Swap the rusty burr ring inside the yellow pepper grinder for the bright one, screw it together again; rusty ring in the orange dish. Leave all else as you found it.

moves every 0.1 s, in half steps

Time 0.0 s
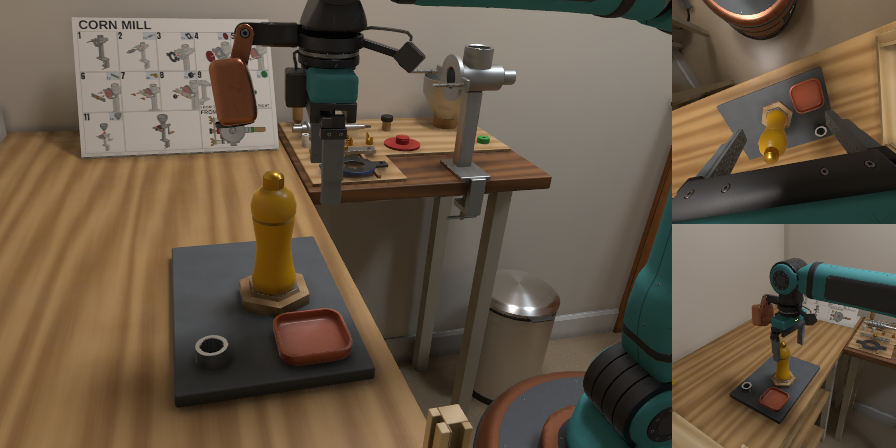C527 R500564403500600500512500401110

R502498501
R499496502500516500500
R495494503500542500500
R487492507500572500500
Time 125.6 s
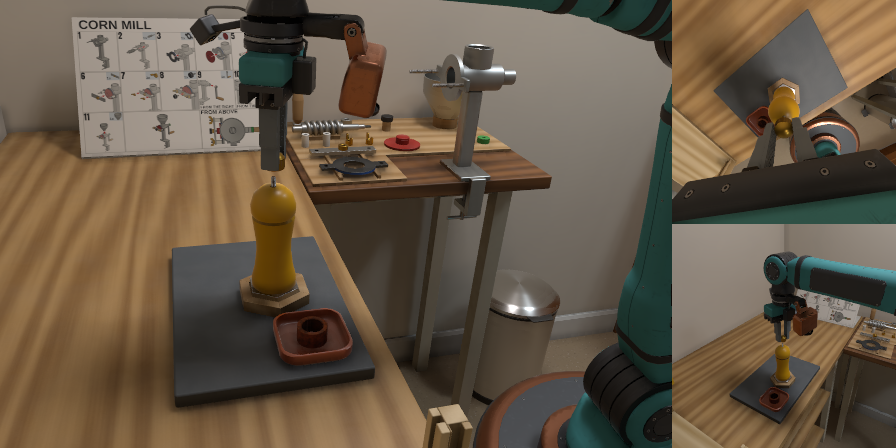C527 R485562410500600500515500599024

hold
hold
hold
hold
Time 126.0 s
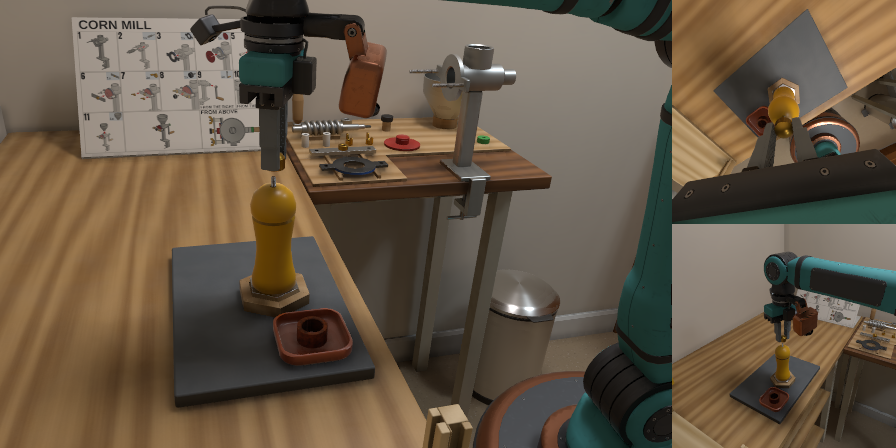C527 R485562410500600500515500599024

R502506500
R502514500
R502520500
R502518501
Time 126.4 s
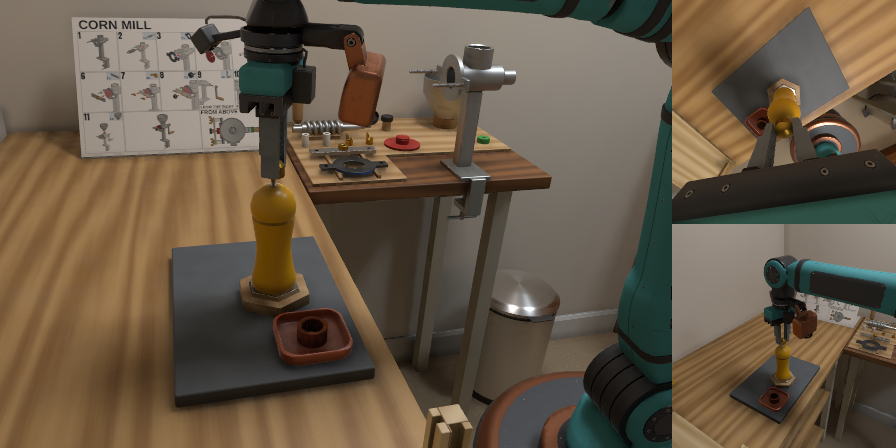C527 R485565410500600500515500599024

R502516501
R502514501
hold
hold
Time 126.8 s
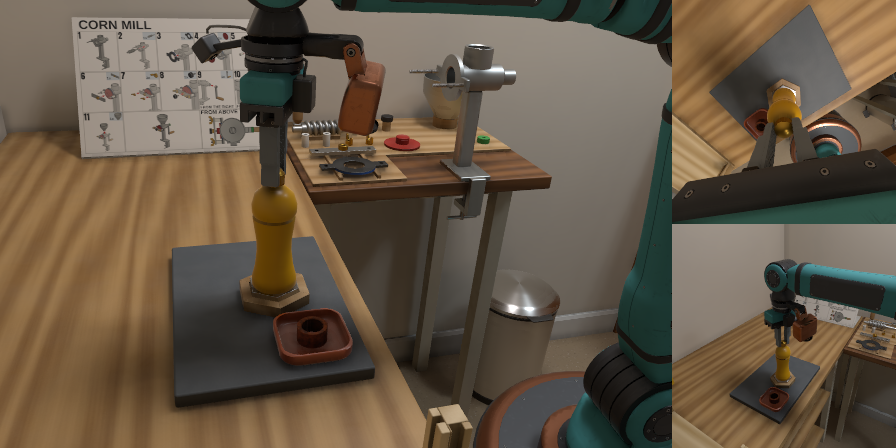C527 R485567410499600500515500599024

hold
R502502500502536500500
R502502500500576500500
R502502500500610500500
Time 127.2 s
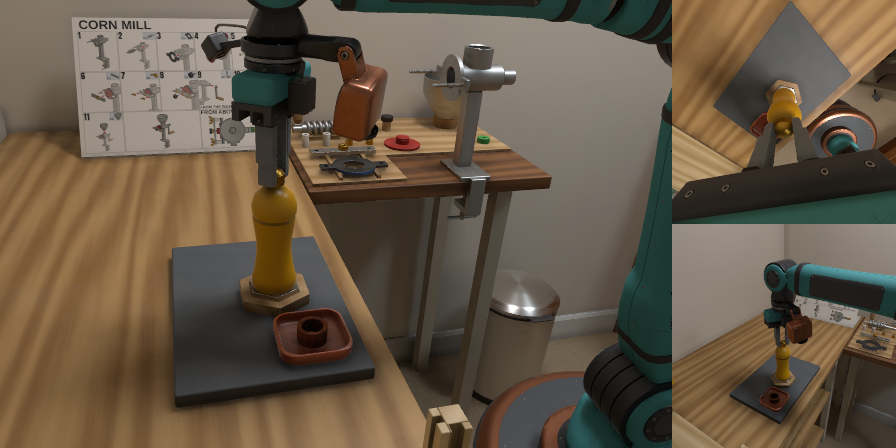C527 R485567410500600500534500594024

R502502501500624500500
R502502500500630500500
R502502500500632500500
R502502500500634500500
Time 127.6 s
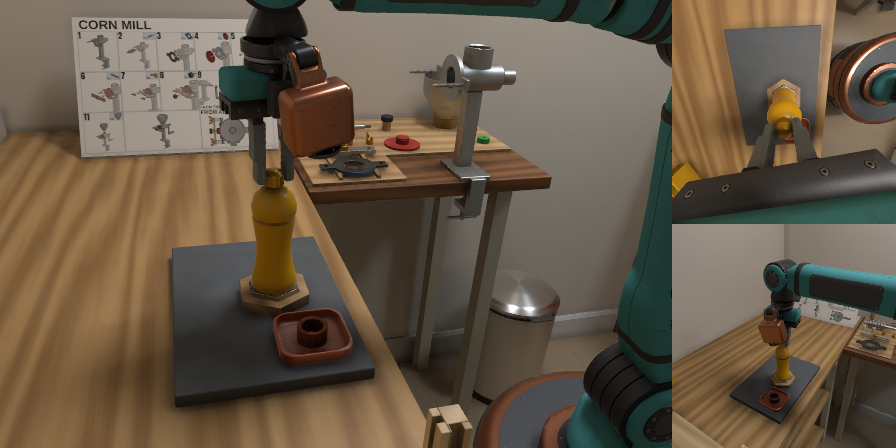C527 R485567410500600500591500543024

R502502501498634500500
R502502501498634500500
R502502500500632502500
R502502500500632500500
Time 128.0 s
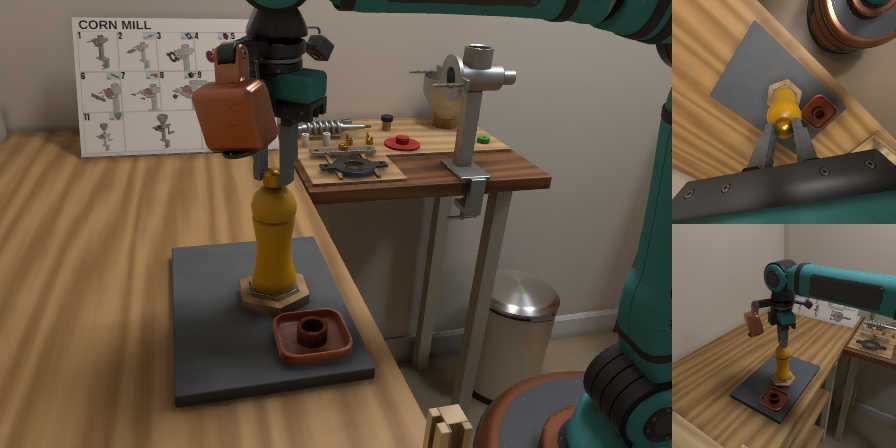C527 R485568410500600500588500452024

R502502500500632500500
R502502500500634500500
R502502500500634502500
R502502500500634502500
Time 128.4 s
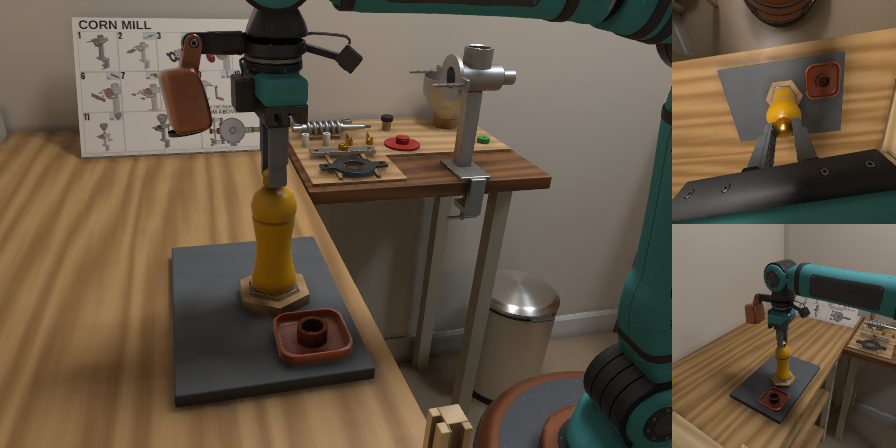C527 R485568410500600500534500406024

R502502500500632500500
R502502500500632500500
R502502501500634500500
R502502501500634500500
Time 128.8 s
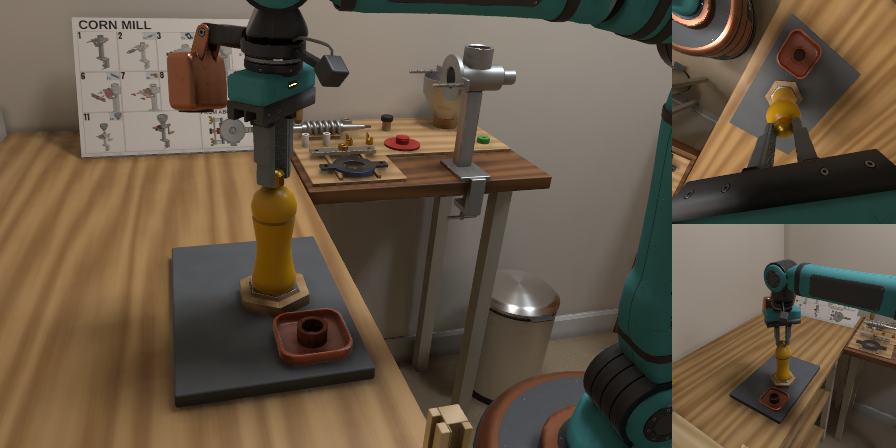C527 R485568410500600500444500417024

R502502501500634500500
R502502500500632500500
R502502500500632500500
R502502500500632500500
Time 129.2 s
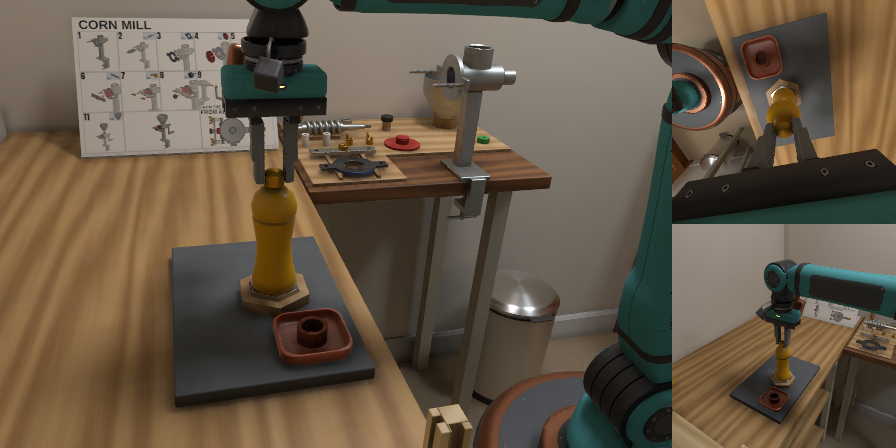C527 R485568410500600500401500485024

R502502501500634500500
R502502501500634500500
R502502501500632500500
R502502501500624500500
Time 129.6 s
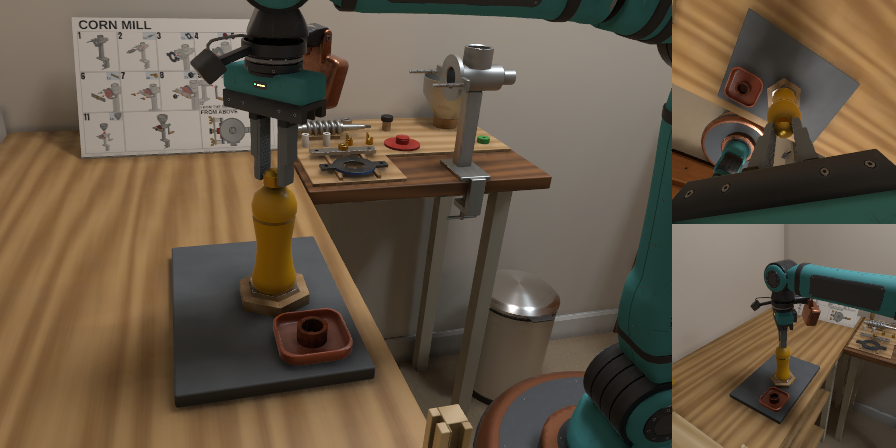C527 R485568410500600500416500554024

R502502500500610500512
R502502500500574500500
hold
R502496501
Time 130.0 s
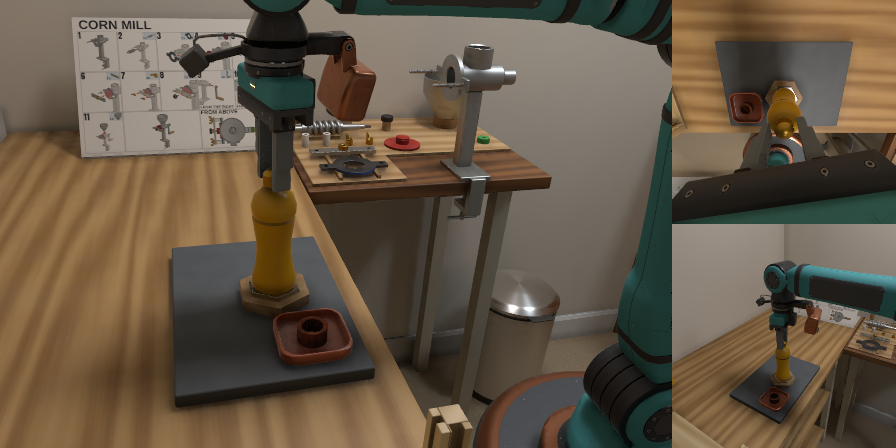C527 R485568410500600500454500589036

R502496501500494500500
R502496501500462500500
R502498500500426500500
R502498500500394500500
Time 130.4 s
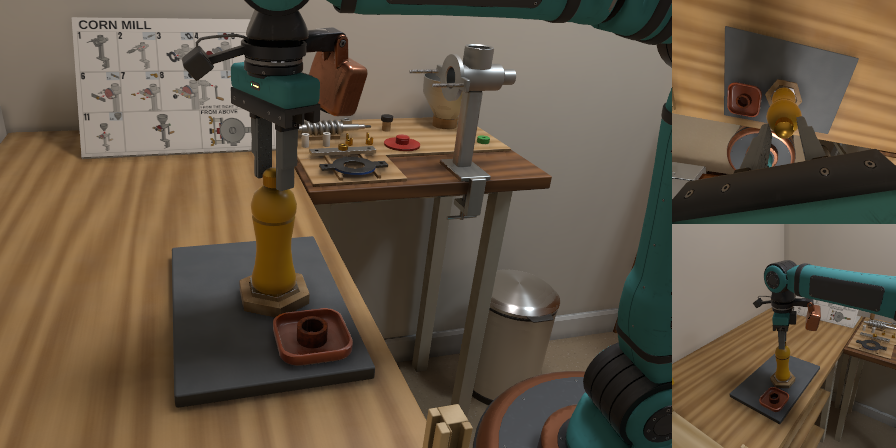C527 R485568410500600500431500572036

R502498500500378500500
R502498501500370500500
R502498501500368500500
R502498501500368500500
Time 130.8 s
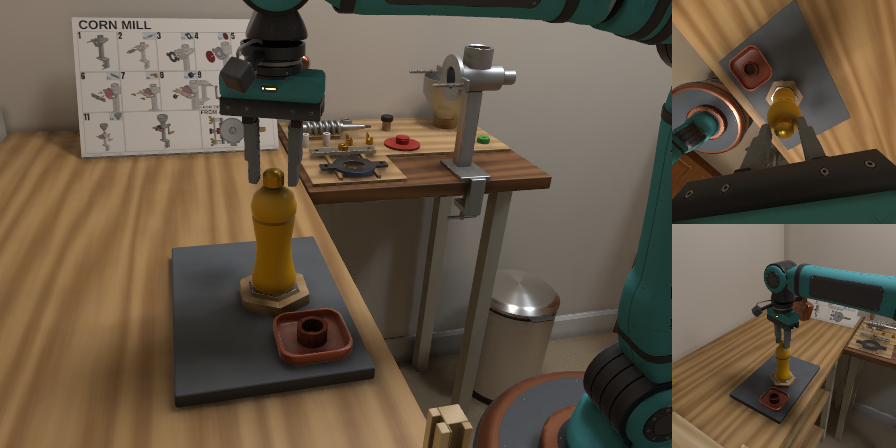C527 R485568410500600500400500499036

R502496500500368502500
R502496500500368502500
R502496500500368502500
R502498501500368500500
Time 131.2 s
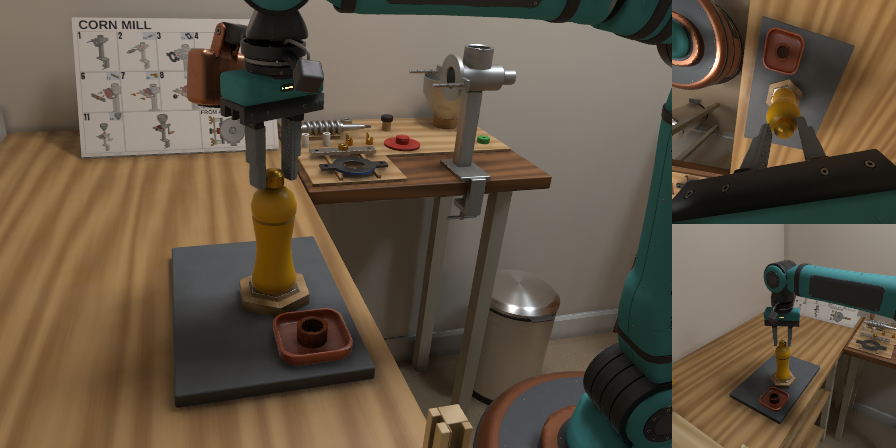C527 R485568410500600500433500425036

R502498501500368500500
R502498501500370500500
R502498500500370500500
R502498500500368500500
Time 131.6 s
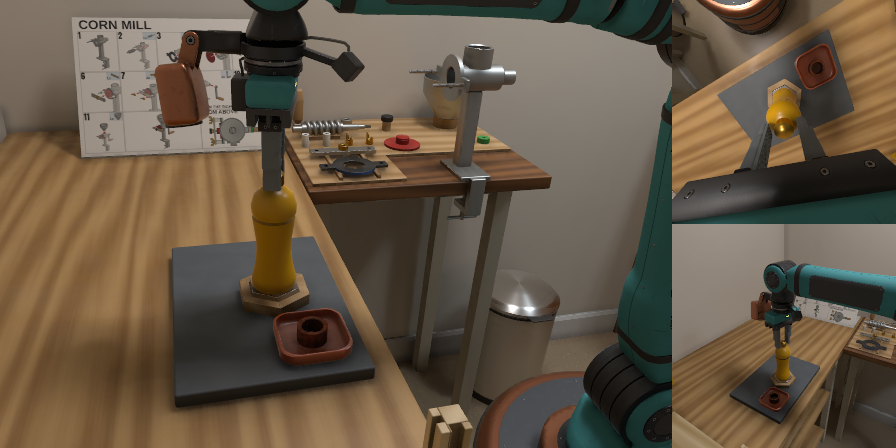C527 R485568410500600500510500400036

R502498501500368500500
R502498501500368500500
R502498501500368500500
R502498500500368500500
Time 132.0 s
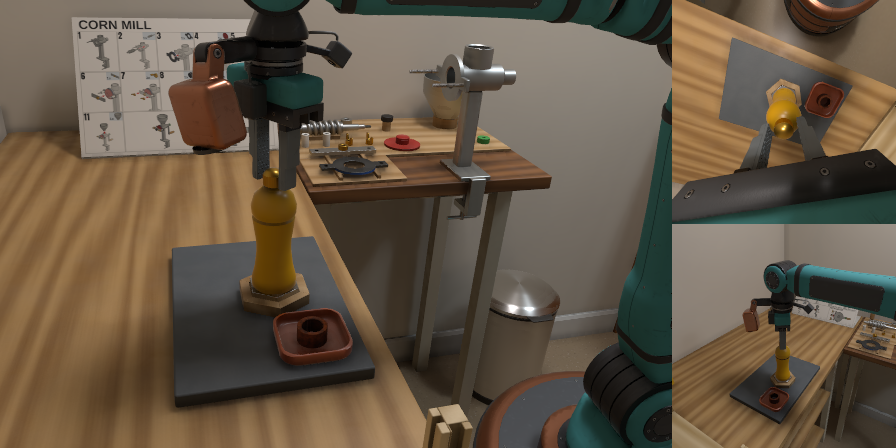C527 R485568410500600501574501432036

R502498500500368500500
R502496501500370500500
R502496501500370500500
R502498501500368498500
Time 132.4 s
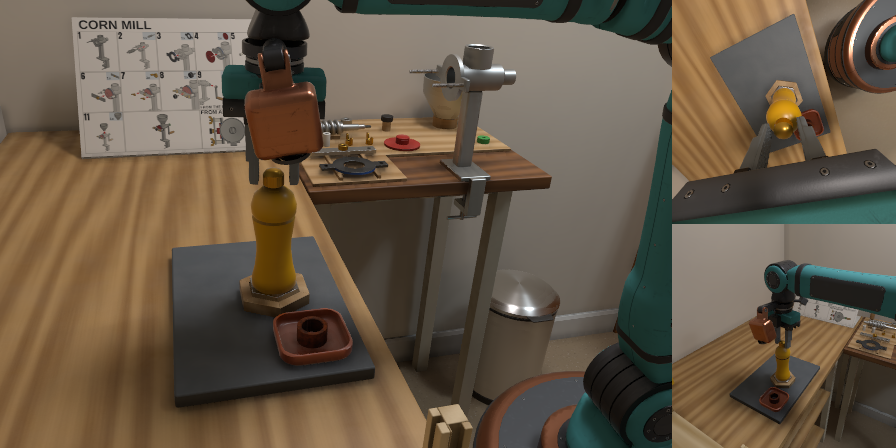C527 R485568410499600500598501519036

R502498500500368498500
R500498500502368500500
R502498500500370500500
R502498501500378500500
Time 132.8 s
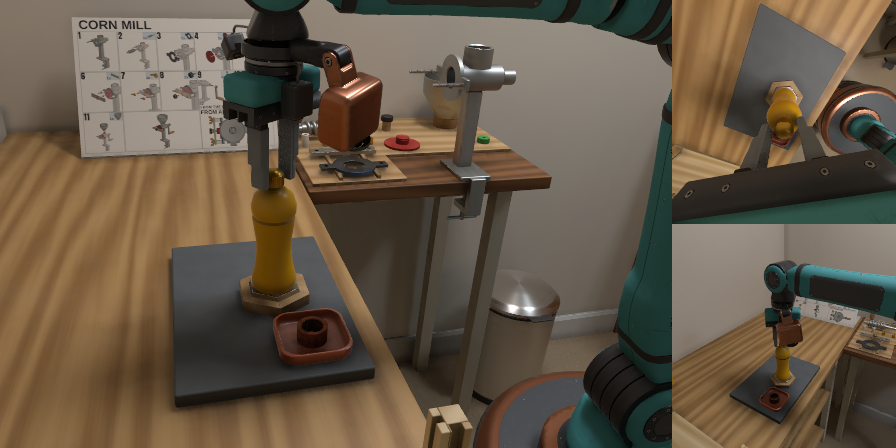C527 R485568410500600500553500585036

R502498501500392500500
R502498501502428500500
hold
R502498500
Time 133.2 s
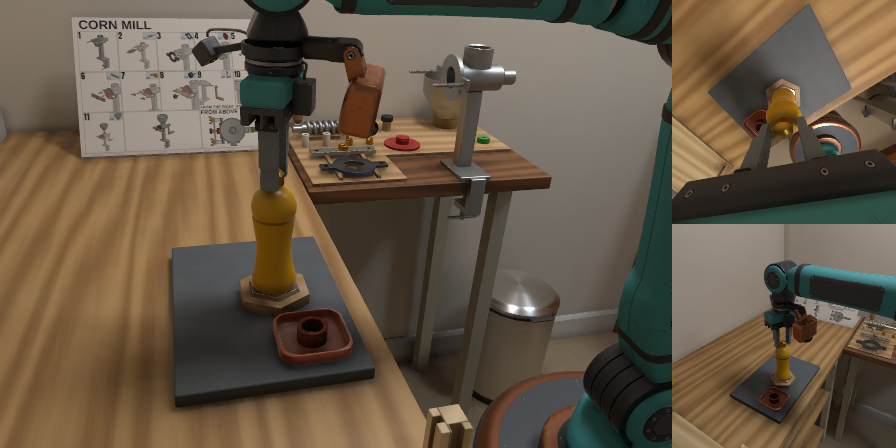C527 R485568410500600500515500599036

R502496500500500500478
hold
hold
hold
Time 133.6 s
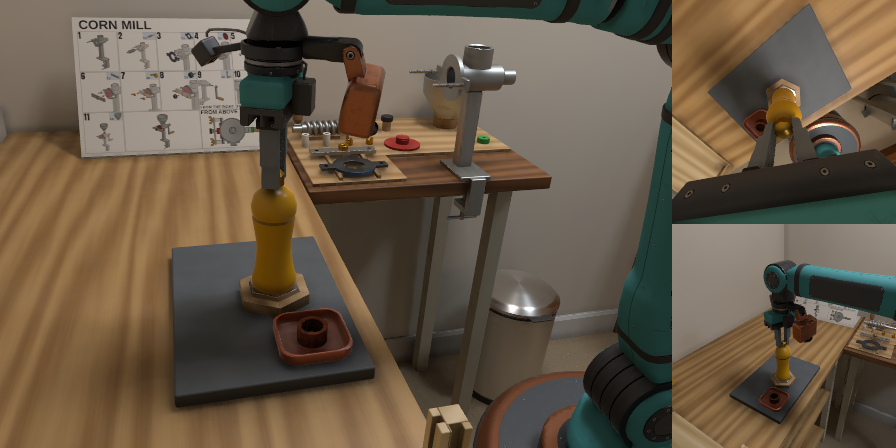C527 R485568410500600500515500599023

hold
hold
R502498500500538500500
R502498500500576500500
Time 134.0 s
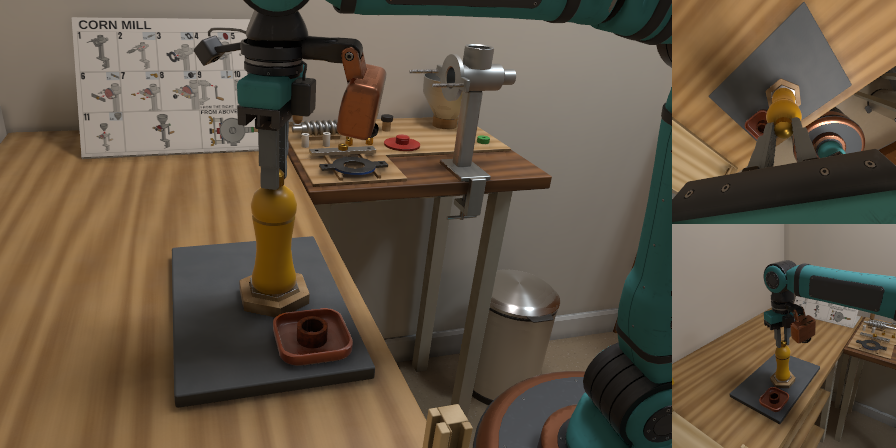C527 R485568410500600501527499596023

R502498500500610500500
R502498501499622502500
R502498501499628502500
R502498501499630502500
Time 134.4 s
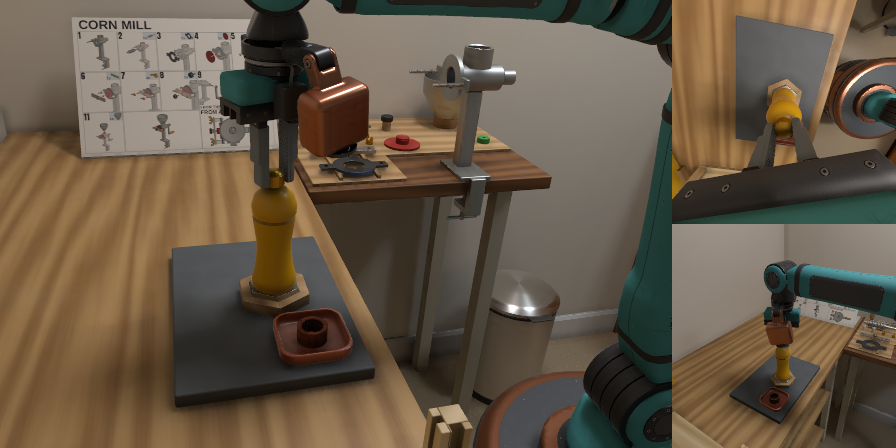C527 R485568410500600500580500560023

R500498502500632500500
R502498501500632500500
R502498501500632500500
R502498501500632502500
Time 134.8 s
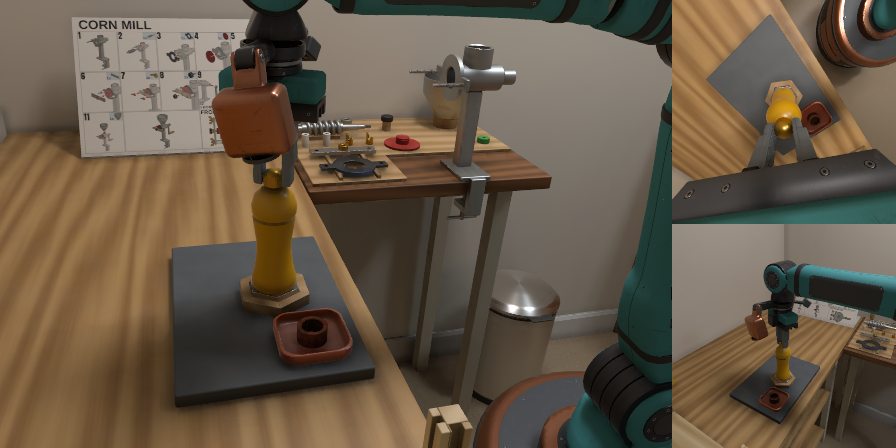C527 R485568410500600500596500471023

R502498501500632502500
R502498501500632502500
R502498501500632500500
R502498501500632500500
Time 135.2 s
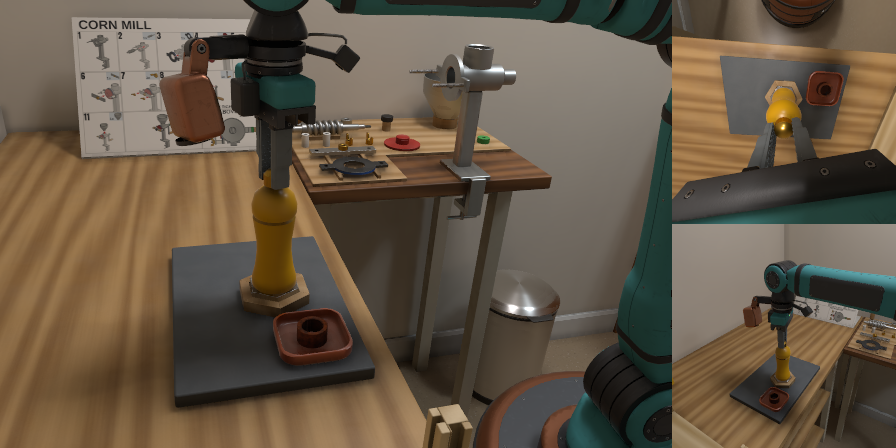C527 R485568410500600500543500410023

R502498500500632500500
R502498500502632500500
R502498500502632500500
R502498501500632500500
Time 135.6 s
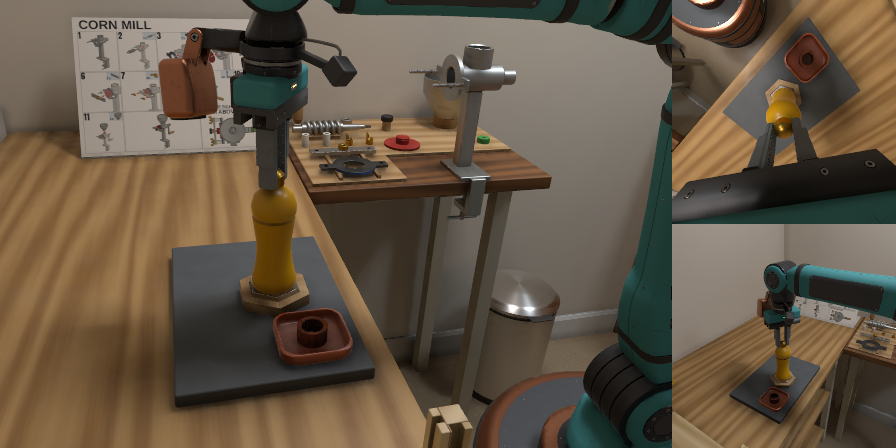C527 R485568410500600500462500407023

R504498501500632500500
R504498501500632500500
R502498500502630500500
R502498500500630500500
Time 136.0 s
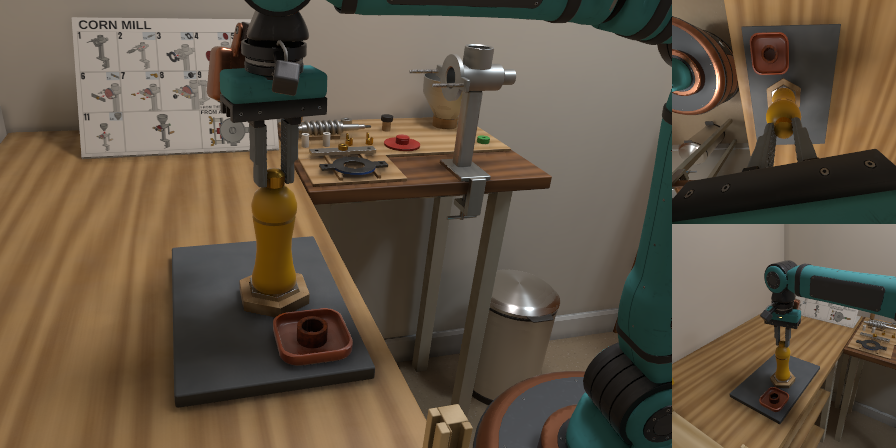C527 R485568410499600500410499456023

R502498500500632500500
R502498501500632500500
R502498500500632500500
R502498500500630500500
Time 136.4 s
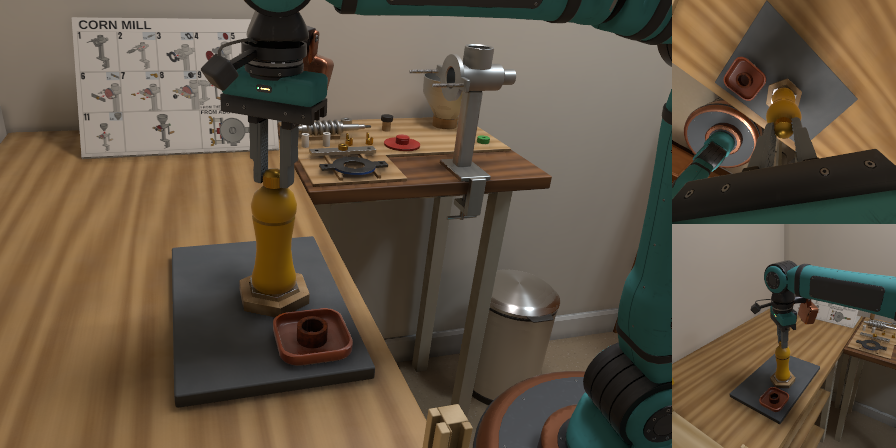C527 R485568410499600500407499536023

R502498500500624500500
R502498500500608500513
R502498501500572500500
hold
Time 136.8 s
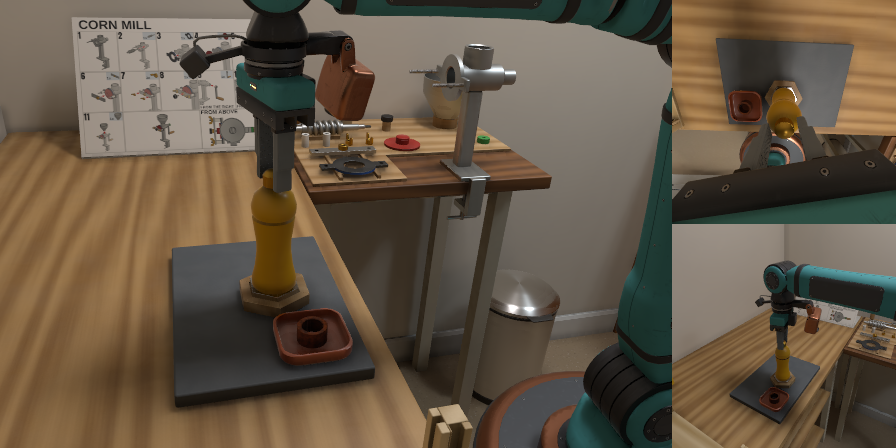C527 R485568410500600501453499588036

hold
R502498500498494500500
R502498500500462500500
R502496500500426500500
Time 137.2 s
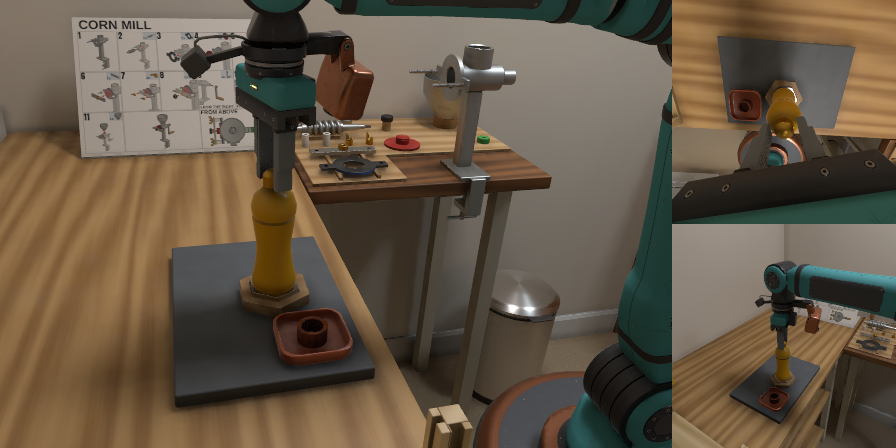C527 R485568410500600500443499582036

R502496500500394500500
R502498501500378500500
R502498501500370500500
R502498501500368500500
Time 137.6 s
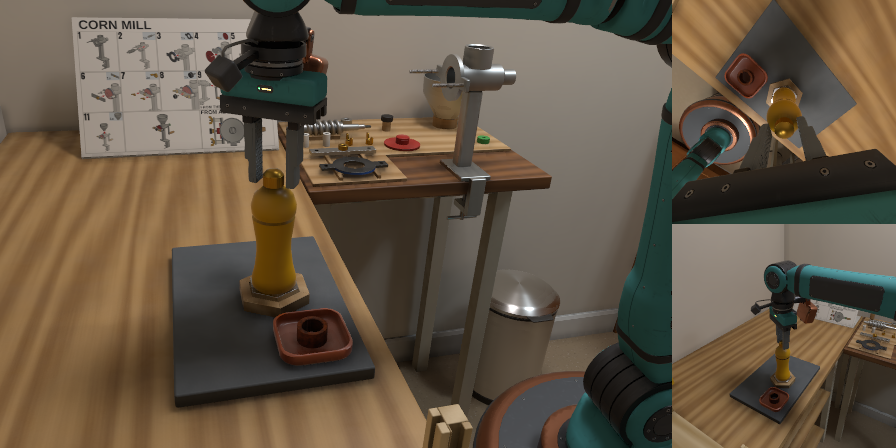C527 R485568410500600500402500520036

R502498500500368500500
R502498500500368500500
R502498500500368502500
R502496501500368502500
